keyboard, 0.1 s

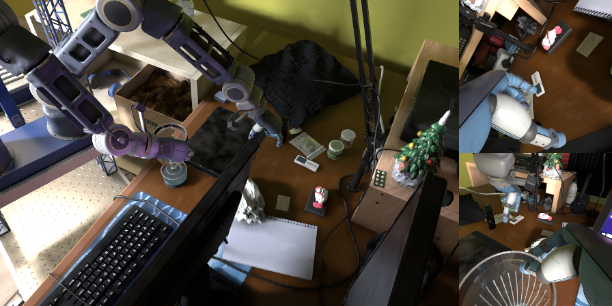R -100 776 674, 25 72 65, 94 -1 -35, 0, tips 13 32 104, 17 41 105, 2 41 104, -10 41 102. L 119 832 745, -8 99 13, -97 -11 22, 47, tips 13 1 104, 13 -80 105, 5 -37 62, -8 -34 55. Camera 949, 1 77 64, 100 -2 0

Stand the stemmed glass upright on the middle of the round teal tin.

L> d17 f5 s14 k1 l1
